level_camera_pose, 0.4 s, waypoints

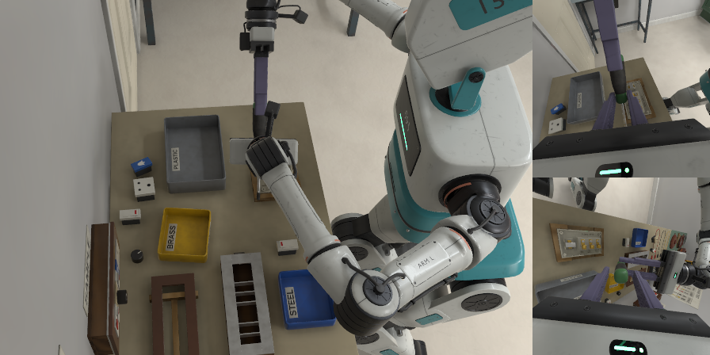R 43 1025 941, 2 71 -71, 2 -71 -71, 56. L 45 1076 886, -2 71 71, 100 0 3, 26. Base. Camera 1243, 4 80 59, 100 -5 0
R511756485502571429502429429056 L511769471498571571600500503026 B500500500

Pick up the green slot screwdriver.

R511763478502571429502429429016 L511769471498571571600500503000
